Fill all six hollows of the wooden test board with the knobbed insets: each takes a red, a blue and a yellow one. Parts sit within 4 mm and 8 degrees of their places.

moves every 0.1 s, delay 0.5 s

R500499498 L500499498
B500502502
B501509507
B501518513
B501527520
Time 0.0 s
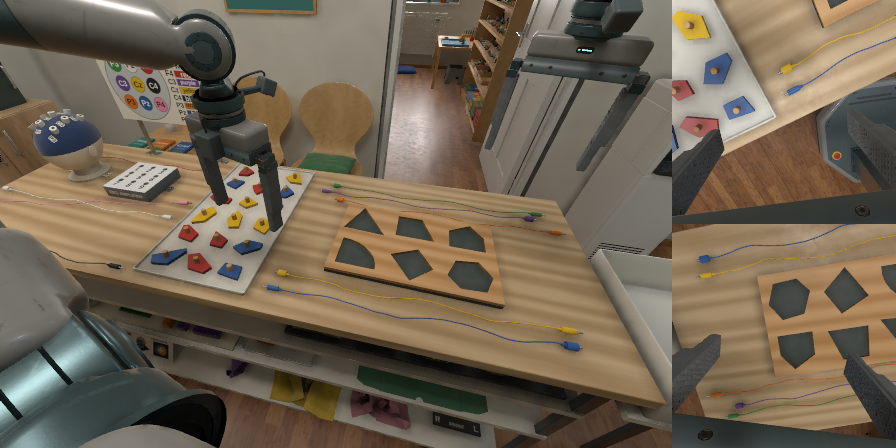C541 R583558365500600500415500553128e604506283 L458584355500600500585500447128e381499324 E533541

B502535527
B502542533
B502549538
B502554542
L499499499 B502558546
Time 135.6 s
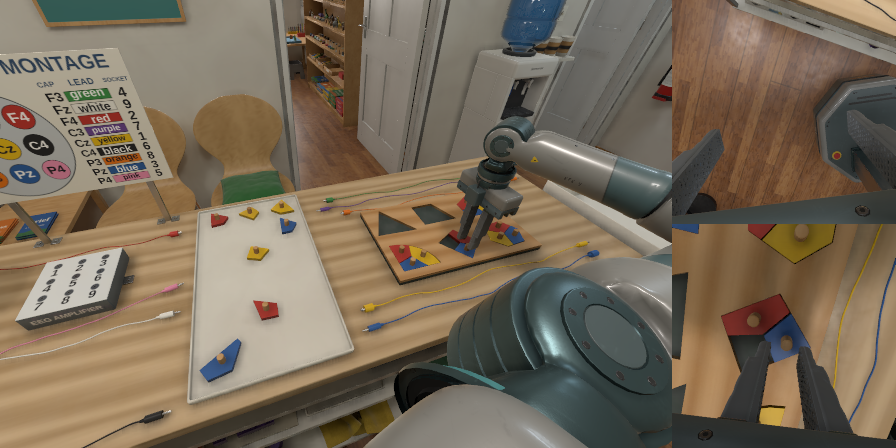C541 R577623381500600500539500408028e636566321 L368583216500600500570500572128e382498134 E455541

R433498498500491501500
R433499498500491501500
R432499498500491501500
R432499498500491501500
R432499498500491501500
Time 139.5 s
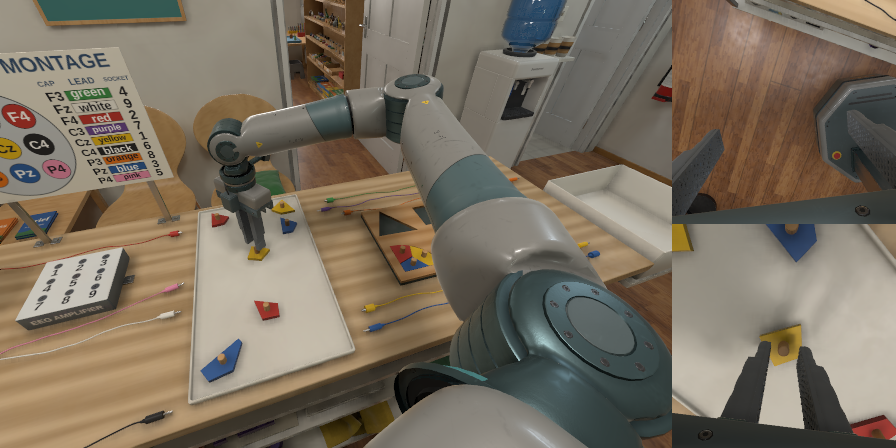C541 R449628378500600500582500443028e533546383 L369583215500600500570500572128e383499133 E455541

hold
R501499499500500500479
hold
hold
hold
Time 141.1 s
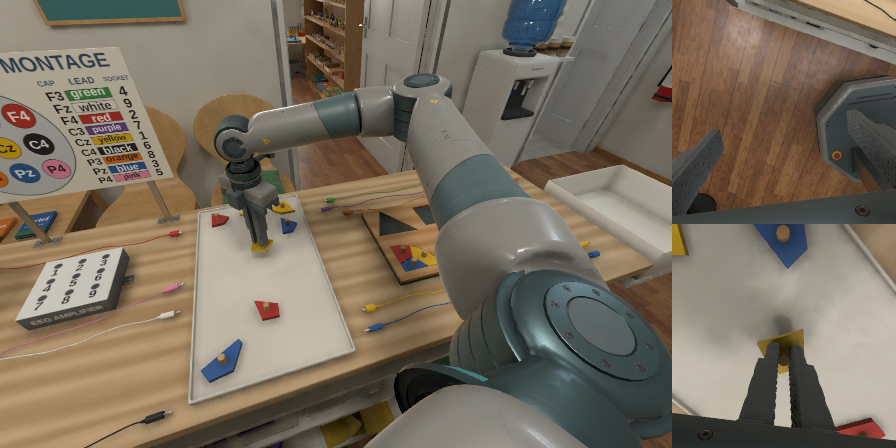C541 R456622379500600500585501448012e541544383 L369584215500600500570500572128e383499133 E455541

R571499504500484499500
R571499503500484499500
R571499503500484499500
R570499503500484500500
R570499504500484500500
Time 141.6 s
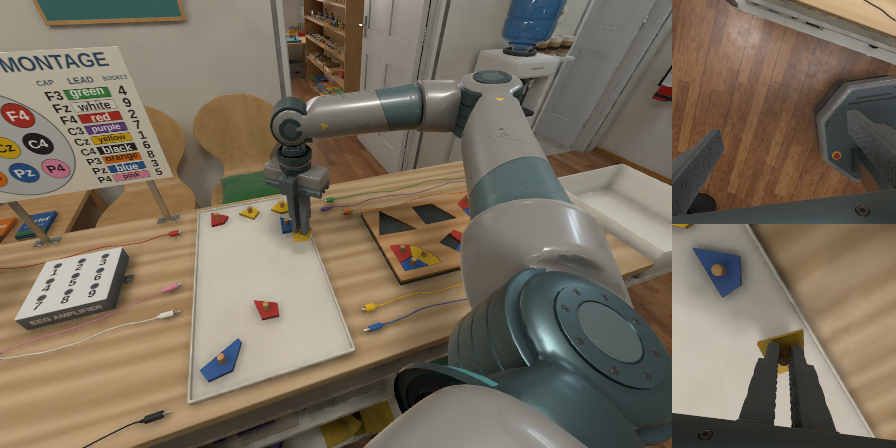C541 R484617381499600500595500468012e569544378 L369583215500600500570500572128e383499133 E455541

R571500504500484499500
R571500503500484499500
R571499503500484499500
R570499503500484499500
R570500503500484499500e542518454
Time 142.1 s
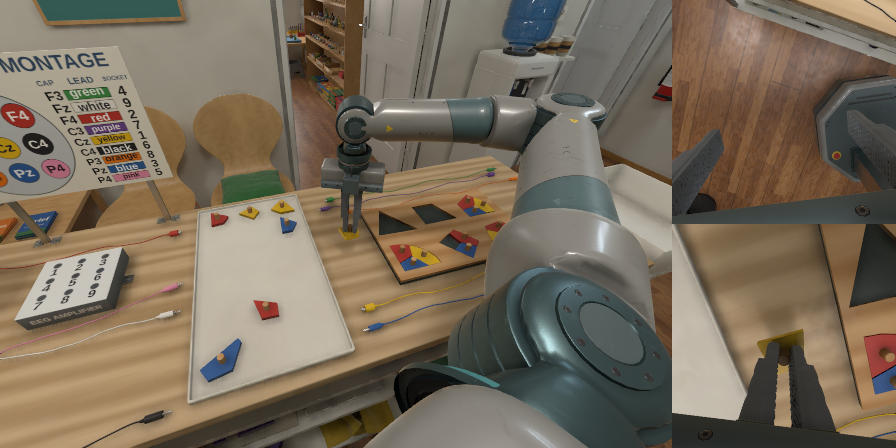C541 R516617384499600500600501494012e597550366 L369583215500600500570500572128e382499133 E455541

R570501503500484499500
R569504503500485500500
R568508503500486500500
R561513503500489500500
R549518502500492499500e518511469
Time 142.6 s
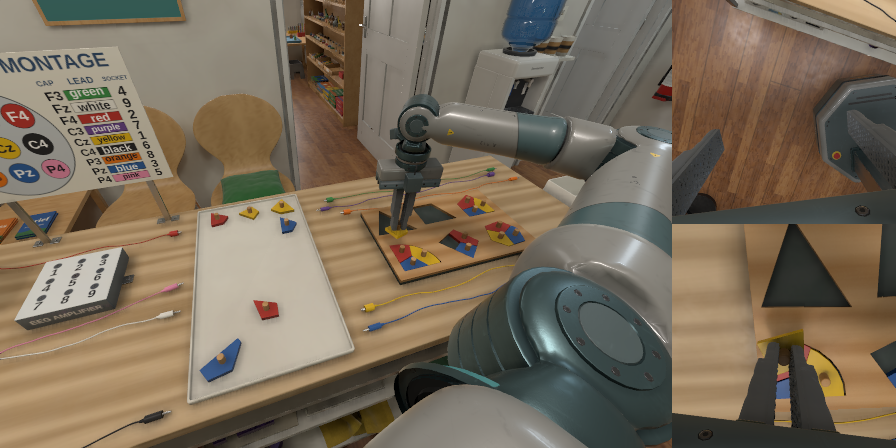C541 R546618386500600500599500517012e619556348 L368583216500600500570500572128e382499133 E455541

R533520501501495499500
R517518501501497499500
R507512500
R502506499
hold
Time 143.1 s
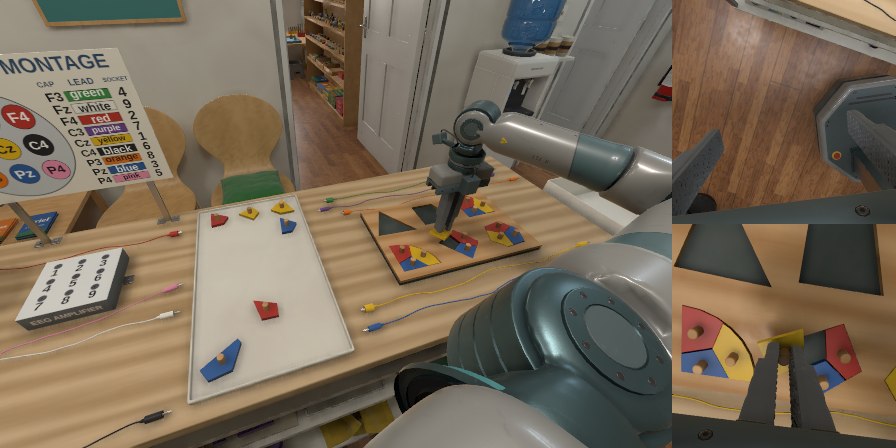C541 R569622388499600499594501533012e631563330 L368583216500600500570500572128e382499134 E455541

hold
hold
hold
hold
hold
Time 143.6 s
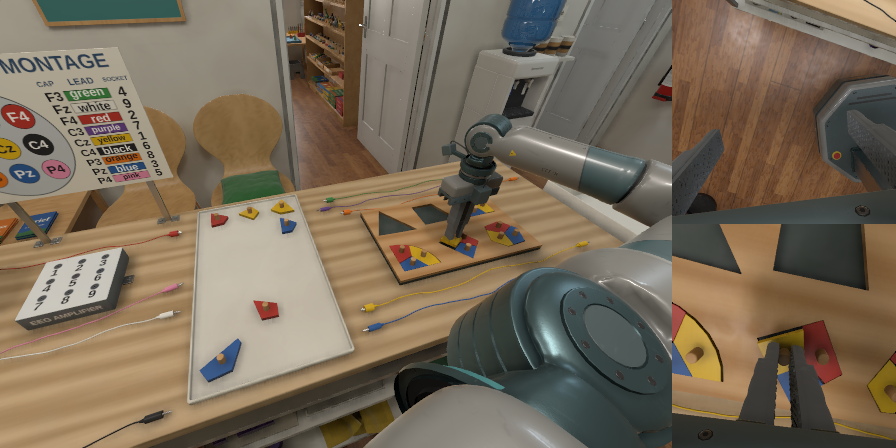C541 R573627388500600500594500535012e633564327 L368583216500600500570500572128e382498134 E455541

R499499499
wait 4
R500500499
R501501499500501500500
R501503499
R501504500
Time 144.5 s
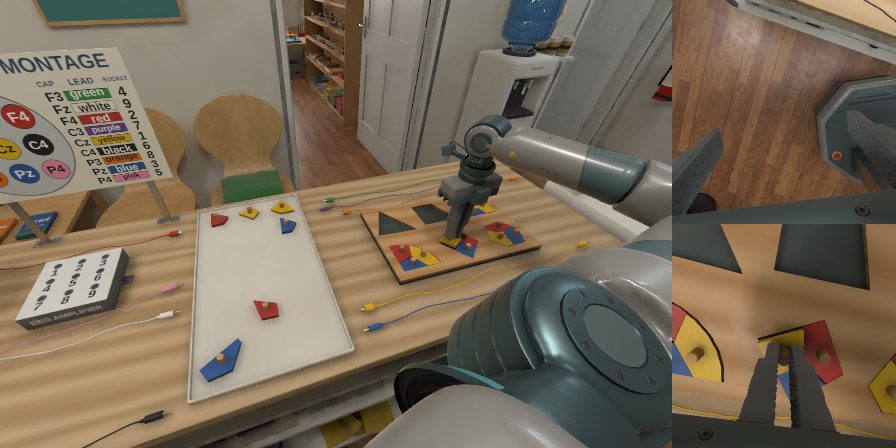C541 R573627388500600500594500535012e632564327 L368583216500600500570500572128e382498134 E455541

R500505499
R500505499
R500506499
R500506499
hold
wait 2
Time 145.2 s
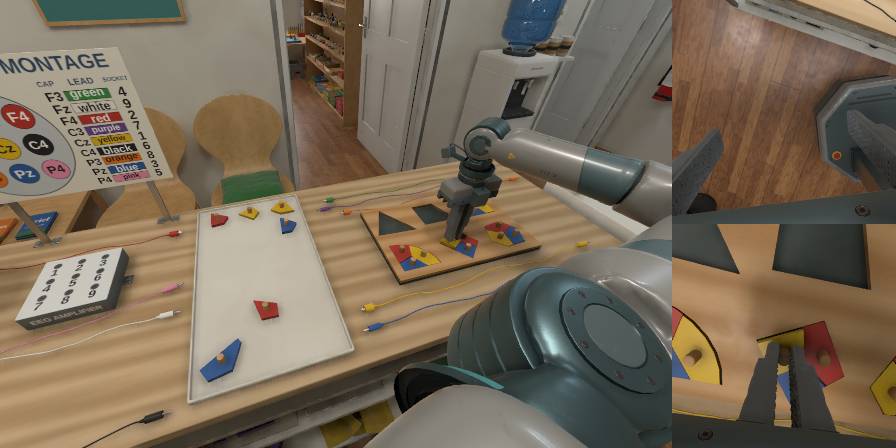C541 R573629388500600500594500534012e633564327 L368583216500600500570500572128e382498134 E455541

R500501499500500500516
R500500499
R500495499
R499488499
R494478496500499500500e498502503
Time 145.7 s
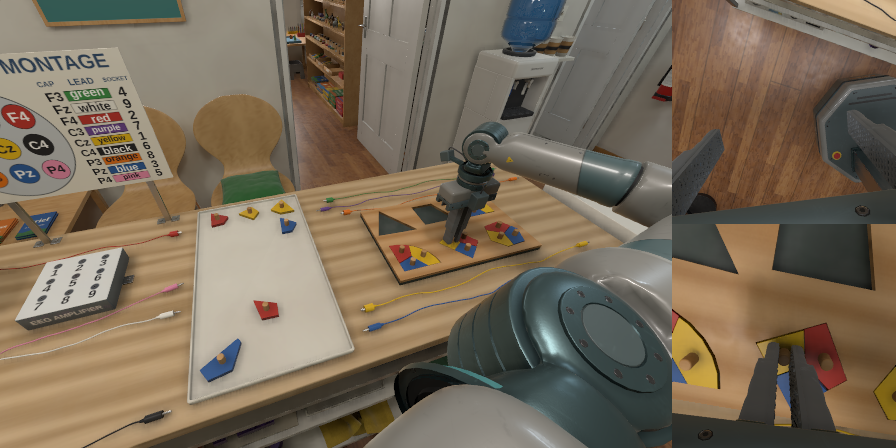C541 R573631388500600500594500534012e633563328 L368583216500600500570500572128e382499134 E455541

R486470492500498500500
R470469487500495500500
R456473480500493500500 L500500499
R446481475500491500500
R442488473500490500500e479491533
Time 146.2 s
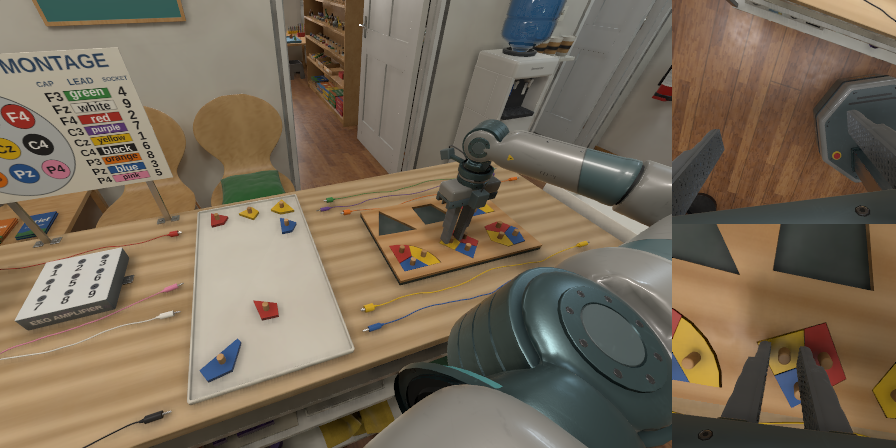C541 R573628388500600500594500535028e632563328 L368583216500600500570500572128e382498134 E455541

R440494472500490500500e476491536
R439497472499490501500
R439498471499490501500
R438498471499489501500
R438499471500489501500
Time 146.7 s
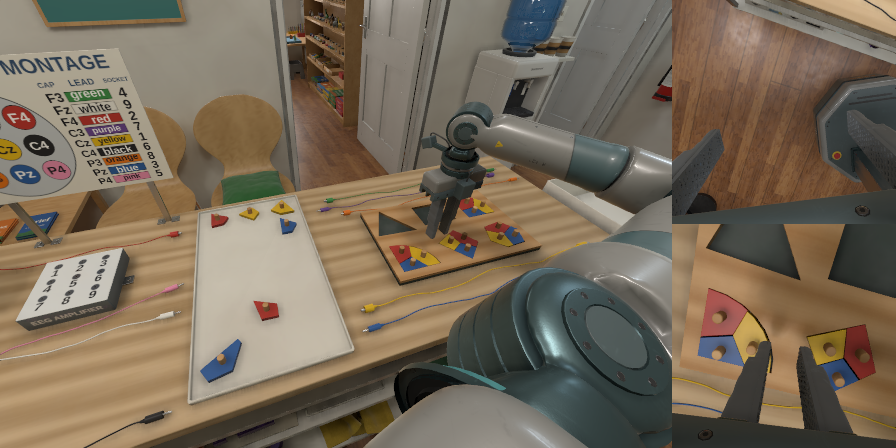C541 R555619380500600500590499544028e627561336 L368584216500600500570500572128e382499134 E455541

R438499471500490501500
R438499471499490501500
R438499471499490501500
R439499472499490501500e433482541
R439499472500490501500e429479537
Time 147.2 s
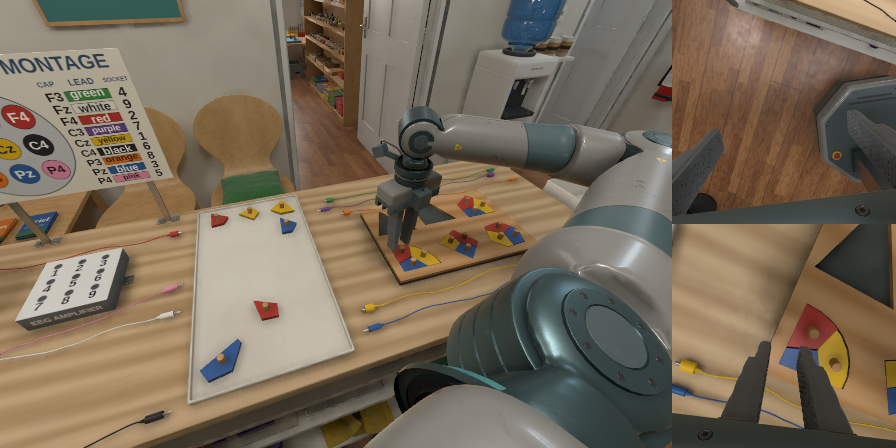C541 R529618368501600500582499557028e613554354 L368583216500600500570500572128e382498134 E455541

R439500471500490501500e424481533
R439500471500489500500e423484530
R439500472500489501500e422487524
R439501472499490501500e419490518
R440504473499491501500e422492513
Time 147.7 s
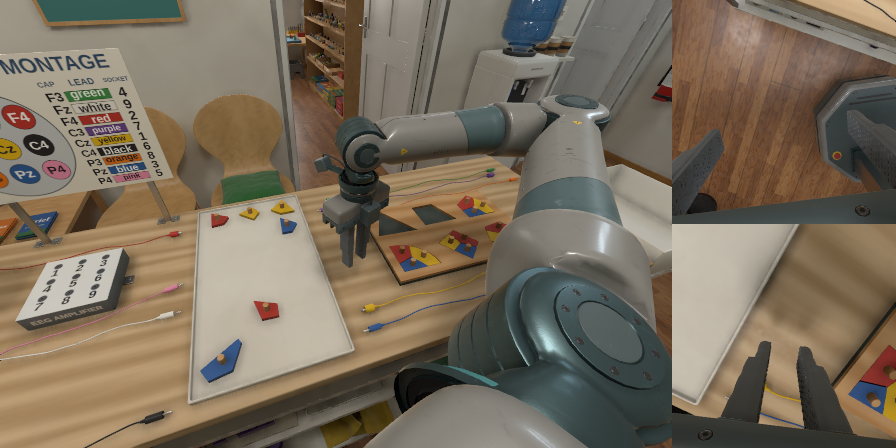C541 R504618356500600500573500568028e587547372 L368584216500600500570500572128e382499134 E455541

R443507473500492501500
R451512477500494501500
R462515482500496501500
R477516489
R489514494
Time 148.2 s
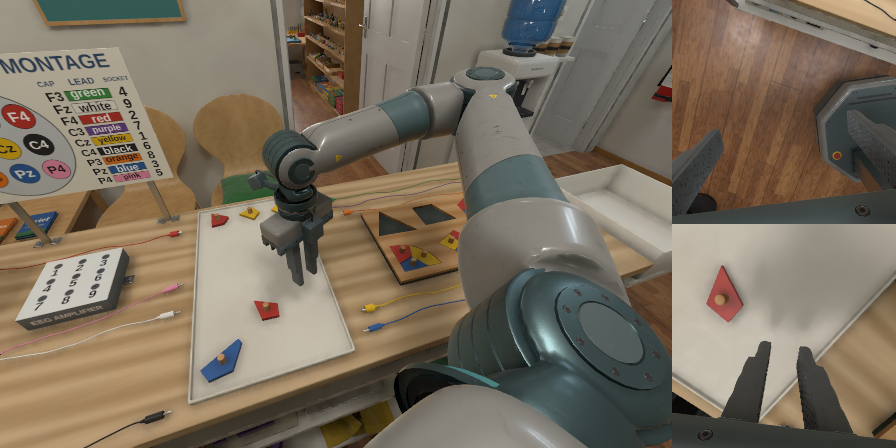C541 R476619343501600500561500579028e553541382 L369583215500600500570500572128e383498133 E455541

R497509498500499501500
R500504499
hold
hold
hold
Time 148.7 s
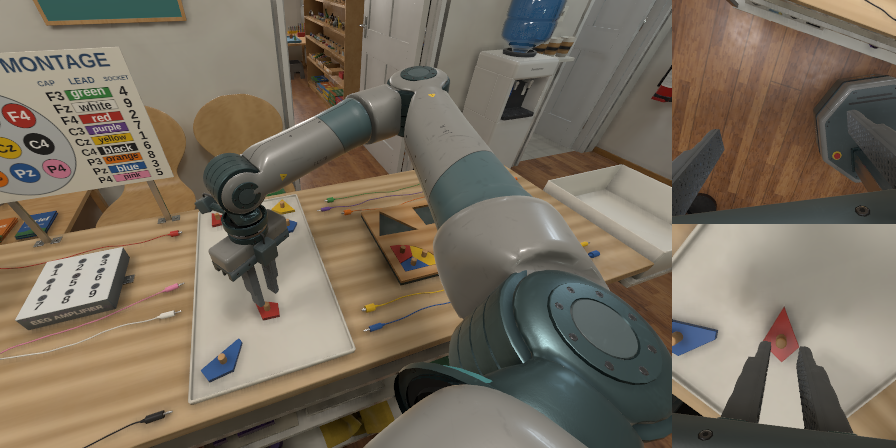C541 R463624338501600500558500582028e534543383 L369583215500600500570500572128e383499133 E455541

hold
hold
R502499501
hold
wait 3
R501507499
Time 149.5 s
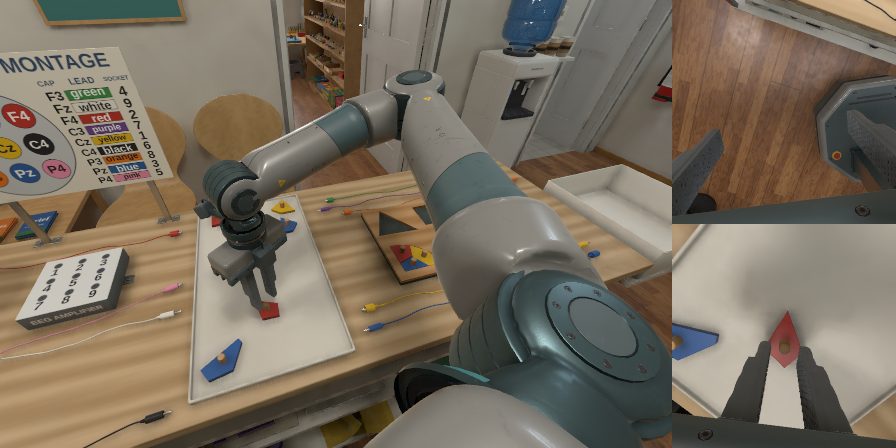C541 R463625337500600500557500582028e533543383 L369583215500600500570500572128e383499133 E455541

R500514499
R500518499
R501517499
R501512500
R501508500
hold
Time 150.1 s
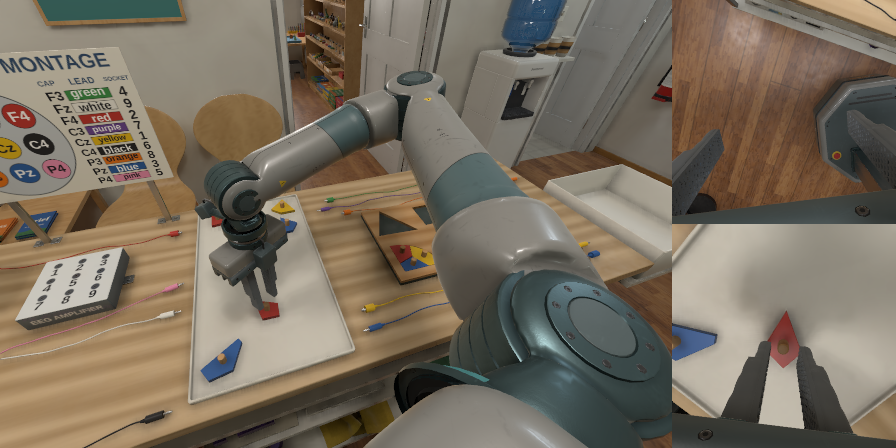C541 R463627338500600500557500582028e533545383 L369583215500600500570500572128e383499133 E455541

hold
hold
R501499500500500500479
hold
hold
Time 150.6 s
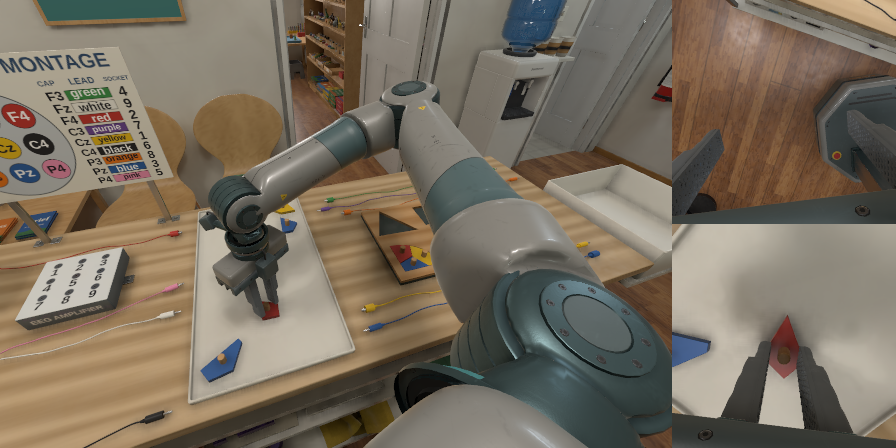C541 R463633337500600500557500582028e533548383 L369583215500600500570500572128e383499133 E455541

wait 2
R501494499
R502488500
R507477504e509484499
R514469510500499500500
R527467520500497500500
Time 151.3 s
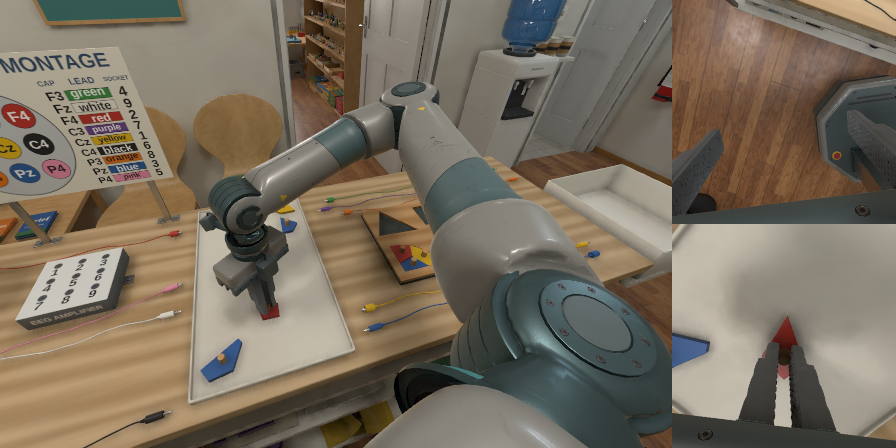C541 R463633338500600500557500582012e533548383 L369583215500600500570500572128e383499133 E455541

R540471530500495500500
R549479538500494500500
R553486541500494500500
R555493542500494499500e573505486
R555497543500494499500e569507482
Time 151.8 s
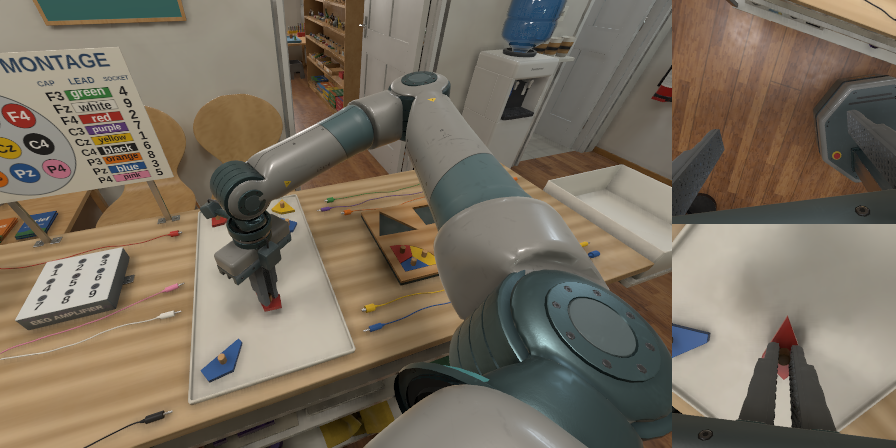C541 R468622342500600500555500583012e539542383 L369583215500600500570500572128e383499133 E455541

R555498543500494499500e566509479
R555499543501494500500e561513476
R555499542501494500500e558512474
R556500543501494499500
R556500543501494499500
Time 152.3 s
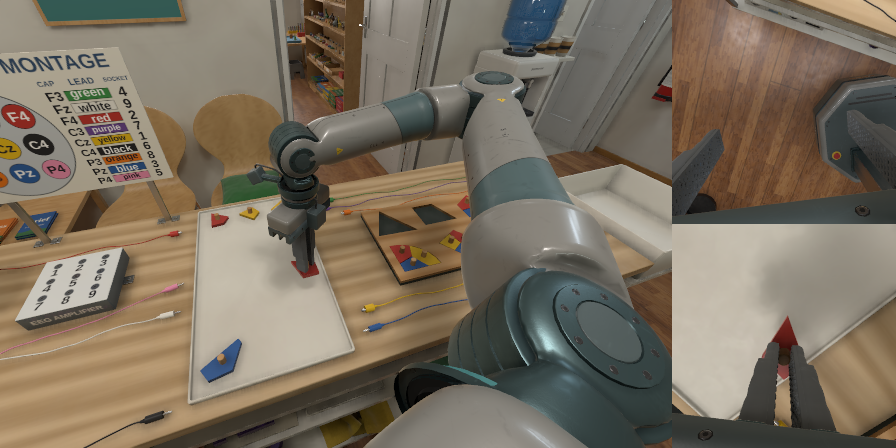C541 R487618358500600499548501588012e570544378 L369584215500600500570500572128e382499133 E455541

R555499543501494499500
R555499542501494500500
R555499542500493500500
R555499542500493499500
R555499542501494499500
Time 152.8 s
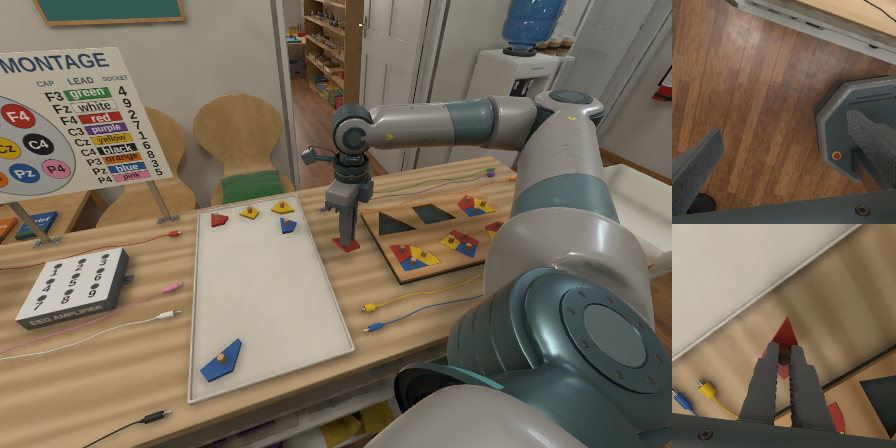C541 R510618376500600500540501592012e595549368 L368583216500600500570500572128e382499133 E455541

R555499542501494499500
R555499543501494500500
R555501543501494500500
R555502543501494499500
R554506542501494499500
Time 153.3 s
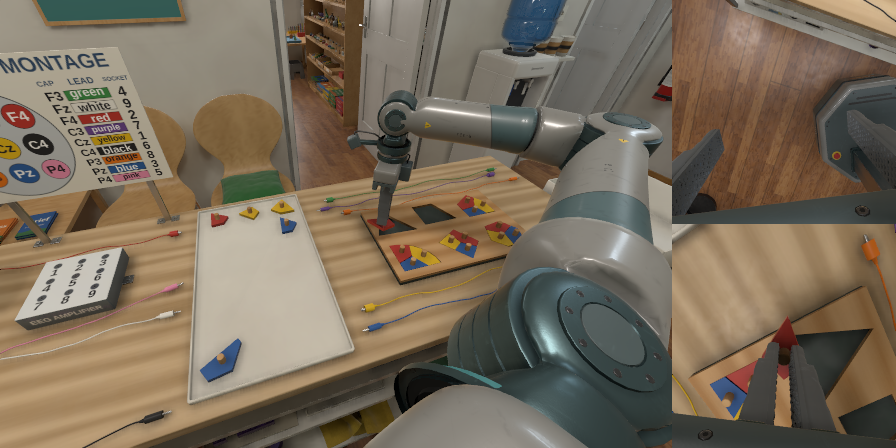C541 R532618395500600499531501595012e609553357 L368583216500600500570500572128e382499133 E455541

R551509540501495499500
R542515533501496499500
R531519524
R518519514
R508516507
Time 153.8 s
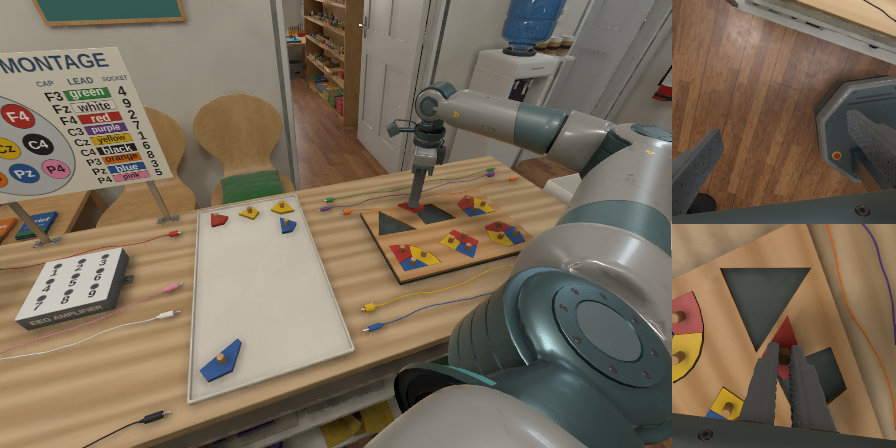C541 R555619413499600499523501597012e614554352 L368583216500600500570500572128e382499133 E455541

R503509502
hold
R500500499
hold
hold
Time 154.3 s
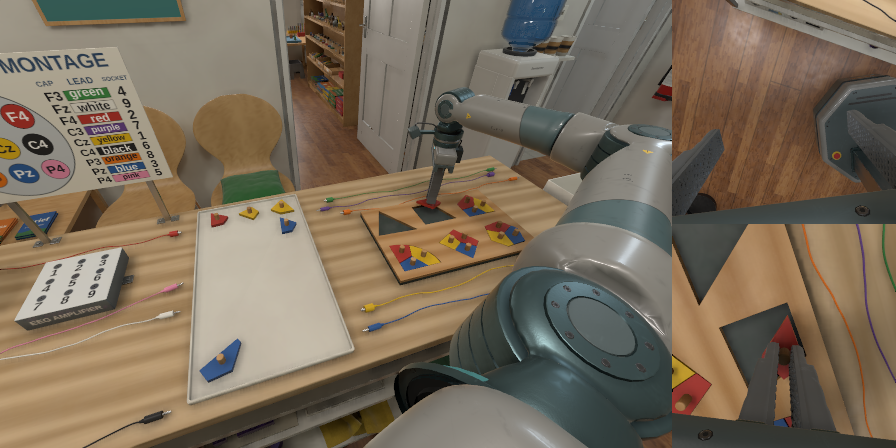C541 R567626423500600499519501598012e614554353 L368583216500600500570500572128e382498133 E455541

hold
hold
R499498498
hold
R499498498
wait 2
R500499499
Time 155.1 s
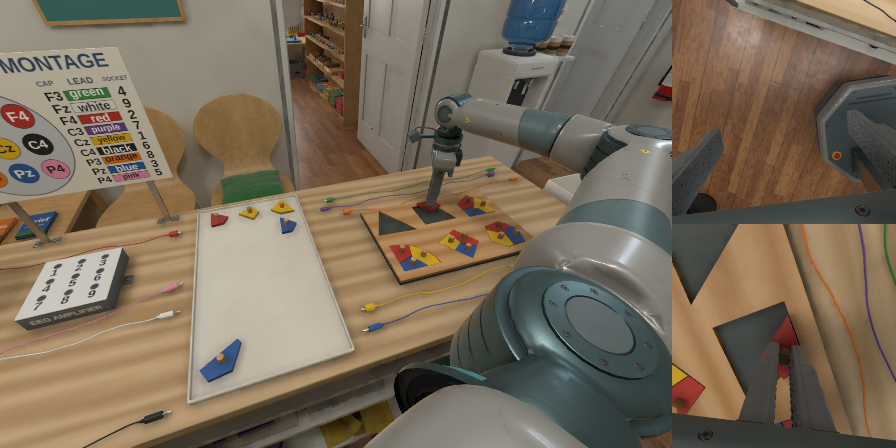C541 R568627424500600500519500598012e614554353 L368583216500600500570500572128e382498133 E455541

R500501499500499500500
R500503499
R500505499
R500506499
R500506500
R500505501
R500504501
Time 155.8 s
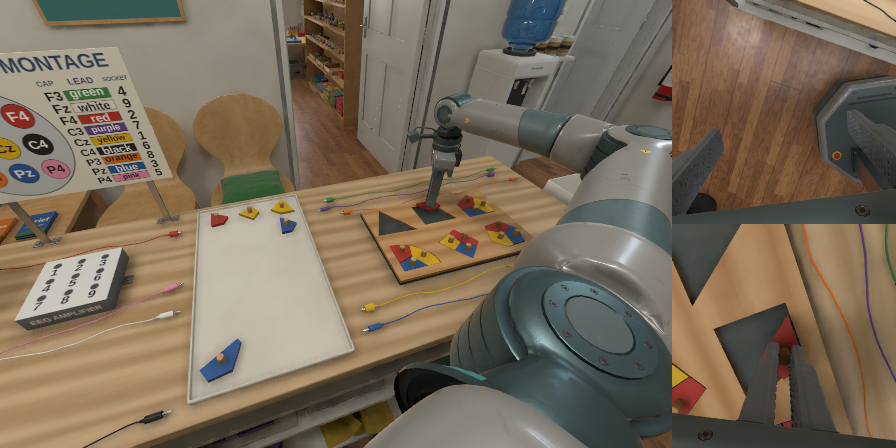C541 R567628423500600500519500598012e614554353 L368583216500600500570500572128e382498133 E455541

hold
hold
hold
R500500500500500500516
hold
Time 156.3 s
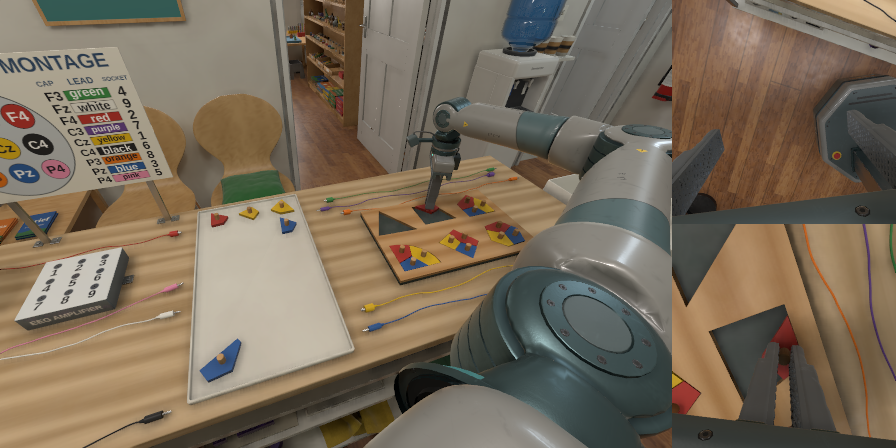C541 R567631424500600499519500598012e613555353 L368583216500600500570500572128e382498133 E455541

hold
hold
hold
R500493498
R499487498
R495477493501499500500
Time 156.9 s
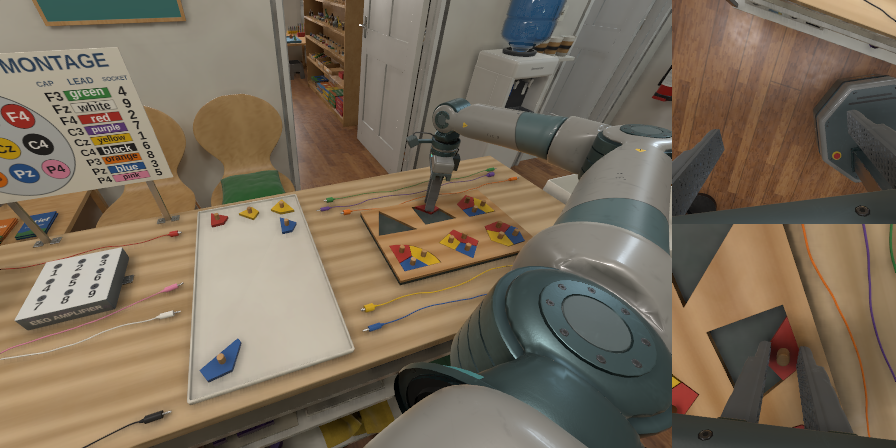C541 R567631424500600499519500598028e613555353 L368583216500600500570500572128e382498133 E455541

R487469487501498500500
R474468474500496500500
R462473464500494500500
R454481456500493500500
R450488452500492500500
R449494450499492500500
